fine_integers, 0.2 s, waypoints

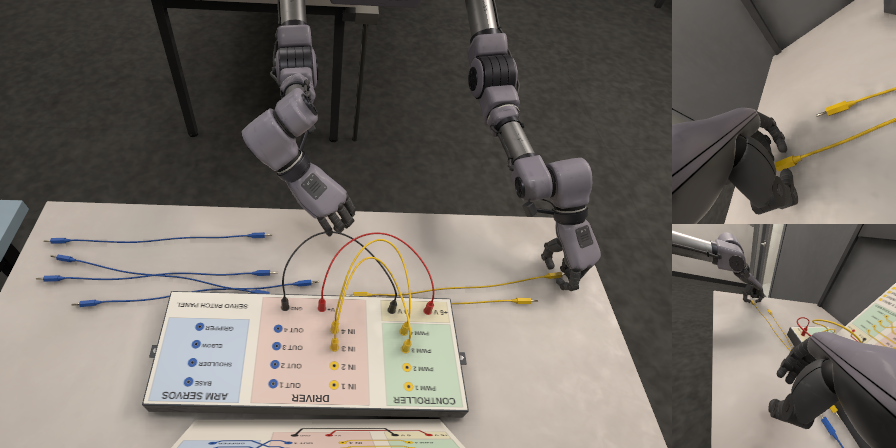R 673 -88 108, -21 22 -95, 66 75 3, 31, tips 15 24 124, 23 70 125, 5 70 125, -13 71 122, -33 71 109. L 746 390 5, 0 0 -100, -92 -40 0, 12, tips 16 -28 109, 23 -65 109, 5 -43 74, -11 -40 66, -27 -38 60. Base. Camera 1268 -113 839, -61 3 -79, -1 100 4
67322,-8799,10777,-10101,-26792,-1895,3071,1490,2425,12397,2255,7005,12526,500,6986,12498,-1289,7064,12154,-3307,7090,10911,74639,39008,538,-26261,17228,-61,1178,1561,-2754,10860,2257,-6544,10937,500,-4322,7410,-1129,-3992,6595,-2704,-3762,5970,0,0,0

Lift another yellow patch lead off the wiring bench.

67335,-8796,10791,-10100,-26790,-1899,3089,1496,2401,12399,2208,7015,12523,500,6992,12495,-1335,7065,12152,-3292,7141,10911,74644,39008,-62,-26253,17212,-93,1201,1560,-2799,10790,2258,-6469,10982,500,-4322,7400,-1117,-3972,6569,-2706,-3762,5999,16,-1,0
